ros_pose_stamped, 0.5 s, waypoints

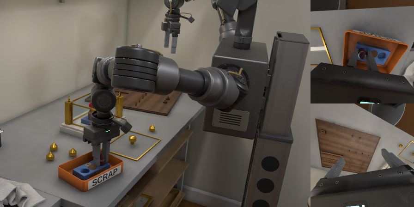R 366 -285 1082, 0 0 -100, -46 89 0, 110. L 414 388 845, 0 0 -100, 41 91 0, 25. Base. Camera 40 1338 1423, 21 -91 -35, -96 -25 8
right_pose: {position: {x: 0.3659, y: -0.2852, z: 1.0824}, orientation: {x: -0.238, y: 0.971, z: 0.002, w: 0.001}}
right_gripper: {position: 0.1100}
left_pose: {position: {x: 0.4143, y: 0.3882, z: 0.8453}, orientation: {x: 0.210, y: 0.978, z: -0.001, w: 0.002}}
left_gripper: {position: 0.0248}
base: {forward: 0.0000, left: 0.0000, turn_left: 0.000}

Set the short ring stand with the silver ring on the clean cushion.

right_pose: {position: {x: 0.3659, y: -0.2854, z: 1.0823}, orientation: {x: -0.238, y: 0.971, z: 0.002, w: 0.001}}
left_pose: {position: {x: 0.4192, y: 0.3766, z: 0.9180}, orientation: {x: 0.205, y: 0.979, z: -0.001, w: 0.003}}
left_gripper: {position: 0.0200}
